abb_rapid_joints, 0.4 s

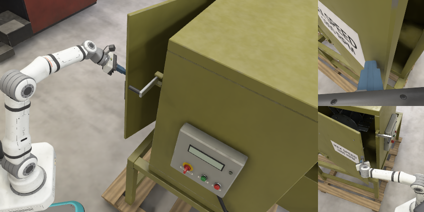R joints -47 11 93 124 -54 81, 569 329 1361, 80 -11 -58, -14 -99 -1, 0. Torso joints 588. Camera 413 -728 2291, 22 64 -73, 97 -21 11
MoveAbsJ [-47.0,11.1,92.6,124.5,-53.5,80.8], vmax, fine, tool0;
g_MoveTo 0.0;
Set_torso [587.6];

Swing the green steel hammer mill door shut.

MoveAbsJ [-38.9,13.2,90.1,123.6,-56.5,82.6], vmax, fine, tool0;
